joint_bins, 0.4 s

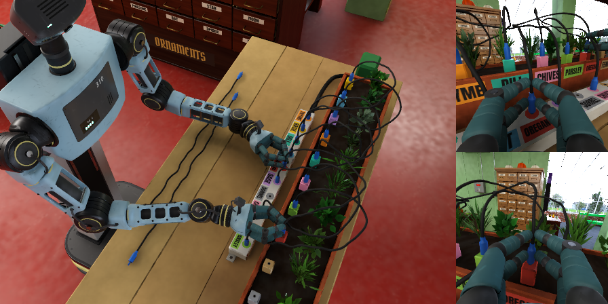R joints 25 -3 -25 75 -57 -15 149, 698 -36 165, 98 21 4, 21 -97 10, 2, tips 18 -7 131, 19 11 131, -19 10 130, -19 -13 129. L joints 2 9 6 85 106 -31 -10, 608 235 76, 91 -41 3, -40 -91 -6, 1, tips 18 7 132, 19 -10 132, -19 -12 131, -19 11 131. Torso joints 667. Base. Camera 796 -556 1202, -26 53 -81, 90 44 0

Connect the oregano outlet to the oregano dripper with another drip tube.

124 113 147 118 110 144 126 0 128 132 124 128 123 122 128 122 122 128 134 122 132 124 132 117 133 122 116 0 128 124 124 128 133 121 128 133 122 128 123 123 128 128 128 128
